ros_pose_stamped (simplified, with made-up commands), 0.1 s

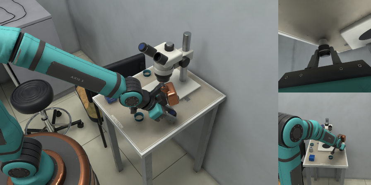R 699 1 47, 70 0 -72, 0 100 0, 35. Camera 516 -572 777, 7 70 -71, 99 -16 -5
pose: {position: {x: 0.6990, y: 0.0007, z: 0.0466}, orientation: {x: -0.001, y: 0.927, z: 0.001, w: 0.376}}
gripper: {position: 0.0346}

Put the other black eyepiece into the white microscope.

pose: {position: {x: 0.6911, y: 0.0027, z: 0.0876}, orientation: {x: -0.005, y: 0.909, z: -0.003, w: 0.416}}
gripper: {position: 0.0226}
